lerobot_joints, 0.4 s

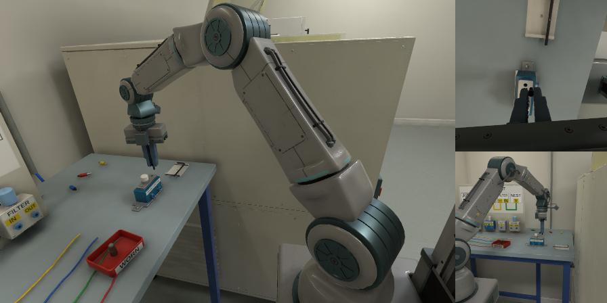R joints 37 35 11 81 -7 65 -122, 562 -284 104, 0 0 -100, -99 -13 0, 8. Torso joints 501. Base. Camera 184 312 453, 20 -87 -44, -98 -20 -5
{"j1.pos": 36.5, "j2.pos": 34.7, "j3.pos": 10.9, "j4.pos": 81.2, "j5.pos": -7.1, "j6.pos": 64.8, "j7.pos": -121.8, "grip.pos": 7, "t1.pos": 501.4, "forward.pos": 0.0, "left.pos": 0.0, "turn_left.pos": 0.0}

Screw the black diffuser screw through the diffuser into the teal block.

{"j1.pos": 36.5, "j2.pos": 36.5, "j3.pos": 12.3, "j4.pos": 79.9, "j5.pos": -8.3, "j6.pos": 64.6, "j7.pos": -126.8, "grip.pos": 0, "t1.pos": 501.4, "forward.pos": -0.1, "left.pos": 0.0, "turn_left.pos": 0.0}
